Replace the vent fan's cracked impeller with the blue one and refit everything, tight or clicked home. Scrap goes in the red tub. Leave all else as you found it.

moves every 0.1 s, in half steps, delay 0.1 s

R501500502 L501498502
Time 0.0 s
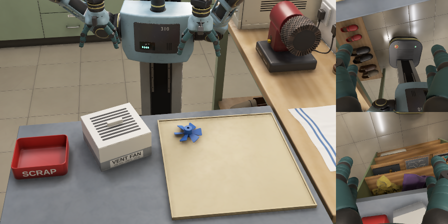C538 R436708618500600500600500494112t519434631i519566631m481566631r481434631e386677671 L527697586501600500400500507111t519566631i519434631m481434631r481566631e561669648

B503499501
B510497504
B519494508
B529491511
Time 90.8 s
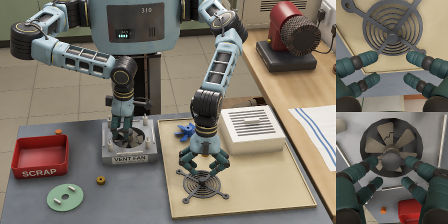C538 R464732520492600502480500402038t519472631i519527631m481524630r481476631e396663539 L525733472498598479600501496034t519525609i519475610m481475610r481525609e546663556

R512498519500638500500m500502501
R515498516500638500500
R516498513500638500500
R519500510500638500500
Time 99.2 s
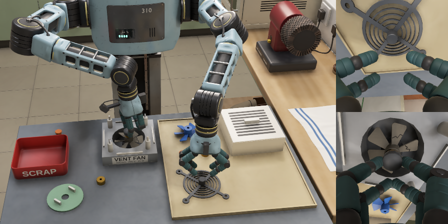C538 R473732521507600504452500588022t519482630i519520630m481506626r481494626e397660539 L526733472498598479600501496034t519525609i519475610m481475610r481525609e546663556

R480498515500356500500t500510497i500484495m500498500r500501500e499512498
R478498511500356500500t500509498i500487496m500501501r500499501e504504499
R477498507500356500500t499507498i500489497m500502501r500497501
R477498501500356500500t499506499i500492498m500505502r500495502
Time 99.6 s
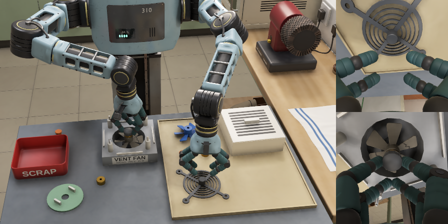C538 R470732524502600509402500519022t519481631i519520631m481507627r481492627e396662539 L526733472498598479600501496034t519525609i519475610m481475610r481525609e546663556

R477498496500356500500t500505499i500494499m500506502r500494502
R479500491500356500500t500504499i500496499m500507502r500494502
R482500488498356501500t500503499i500497499m500506502r500494502
R486500486498356501500i500498499
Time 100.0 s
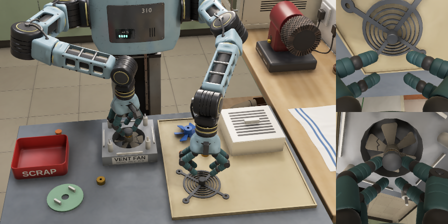C538 R466732523495600507422500437023t519480631i519520631m481513629r481486629e396663539 L525733472498598479600501496034t519525609i519475610m481475610r481525609e546663556

R489500483500356500500t500504498i500496498m500501500r500499500e500500500
R494498481500356500500t500508497i500491497m500495498r500505498e500500500
R498498479500356500500t500510496i500486495m500490496r500510496e500500500
R503498481498356501500t500513496i500483494m500487495r500513495e500500500
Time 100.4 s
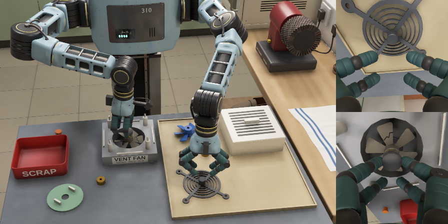C538 R464732519492600500499500400023t519481631i519520630m481513629r481486629e396664539 L525733472498598479600501496034t519525609i519475610m481475610r481525609e546663556

R508498482498356501500t500513496i500482494e500500500
R513498484500356500500t500513496e502502499
R514500488500364500500t500510497i500485495m500498500r500501500
R510500494500404500500t500508498i500489496m500502501r500498501
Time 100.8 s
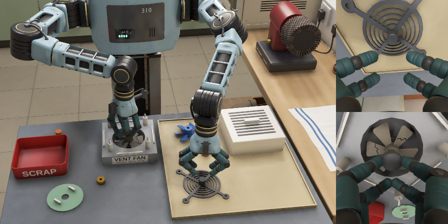C538 R466732516495600494576500435022t519481631i519519631m481506626r481493626e396664539 L525733472498598479600501496034t519525609i519475610m481475610r481525609e546663556

R506496498t500506499i500492498m500504502r500496502
R502478499t500505499i499494498m500506502r500494502
R500458500t500504499i499495499m500507502r500493502
R501438502500500500500t500503499i499496499m500506502r500494502
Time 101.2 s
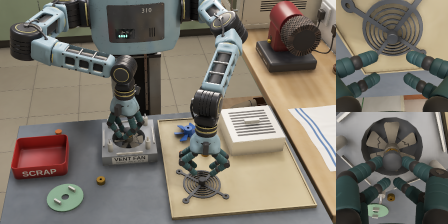C538 R467730515497600492592500462023t519481631i519520631m481510629r481489628e396664539 L525733472498598479600501496034t519525609i519475610m481475610r481525609e546663556

R500430504i499497499m500505501r500495501
R499446503t500504499i499494498m500501500r500499500
R499472503t500506498i499491497m500497499r500503499
Rt500509497i499486495m500492497r500508497
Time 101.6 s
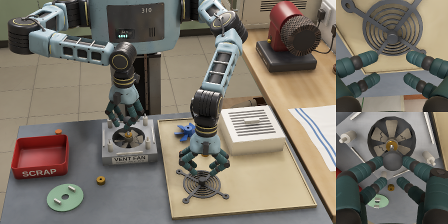C538 R467720515497600492592500462023t519481631i519521631m481515630r481484629e395660540 L525733472498598479600501496034t519525609i519475610m481475610r481525609e546663556

Rt500510496i499484494m500490496r500510496
Rt500510497i499484495r500508497
R495500504500504500500t500509498i499486496m500498500r500502500 L496494506500502500500
R467500515499524498500t500507498i499488496m500501501r500498501 L483472516499508498500
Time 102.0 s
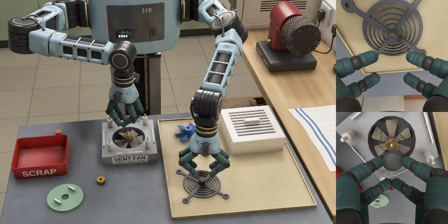C538 R467719515497600492592500462022t519482630i519520631m481507626r481493626e395659540 L525733472498598479600501496034t519525609i519475610m481475610r481525609e546663556

R433500527501550497500t500506499i499490498m500504502r500496502 L462452528500520496500
R406498540503578497500t500504499i499492498m500505502r500495502 L425452554504548490500
R396500546505598496500t500503499i499494498m500506502r500494502e407498542 L387468578507578484500
R398500547505610496500i499495499m500505502r500495502e411500547 L369486594510604481500
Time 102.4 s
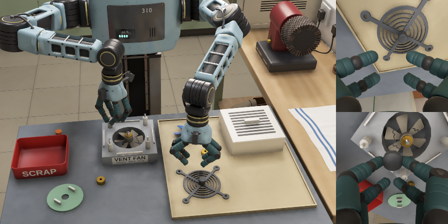C538 R456719519496600494575499434023t519482631i519521631m481511629r481489628e386659543 L517727478498598481598497478034t519525609i519475610m481475610r481525609e547657558

R404500545503614497500t500503499i499496499m500504501r500496501e417504551 L368496596511616480500
R413502546504616500500t500502499i499496499m500504501r500497501e428504551 L377502597512622482500
R419508545504616500500t500502500i499496499r500497501 L382502597514624486500
R428522546505616502500t500503499i499494498m500501500r500499500 L385502600514624488500e457496494
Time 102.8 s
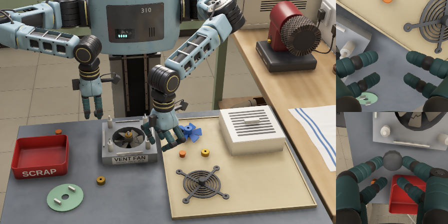C538 R439720527496600499517499401024t519481631i519521631m481515630r481484630e371660552 L495726494499599488560491421034t519525609i519475610m481475610r481525609e544652558

R435536543503616503500t500507498i499490497m500495498r500505498 L384502603513624490500
R447558539504616505500i499490497m500494498r500506498 L385504605512616493500
R460578534505612507500t500507498i499489497m500494498r500506498 L391510600511604496500
R477592524503594507500i499490497m500497499r500502499 L416524579510576498500
